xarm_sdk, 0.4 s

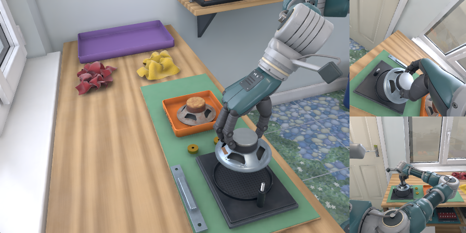R 600 -73 132, 0 0 -100, 99 12 0, 47, tips 14 14 124, 24 76 126, 6 76 126, -10 43 56, -22 42 51. Camera 778 348 521, -8 -80 -59, -98 16 -8
arm.set_servo_cartesian([599.8, -73.3, 131.9, 180.0, 0.2, 97.1])
arm.set_gripper_position(417)
arm.move_thumb(14.1, 14.3, 124.5)
arm.move_index(23.8, 76.5, 125.6)
arm.move_middle(5.8, 76.3, 125.6)
arm.move_ring(-10.0, 42.6, 56.0)
arm.move_little(-21.7, 41.7, 50.6)

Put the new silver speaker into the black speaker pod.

arm.set_servo_cartesian([597.7, -63.4, 87.6, 179.9, 0.1, 97.1])
arm.set_gripper_position(285)
arm.move_thumb(16.0, 44.2, 117.5)
arm.move_index(22.2, 60.1, 122.5)
arm.move_middle(5.4, 61.8, 121.3)
arm.move_ring(-10.5, 42.1, 56.6)
arm.move_little(-21.4, 41.7, 50.6)
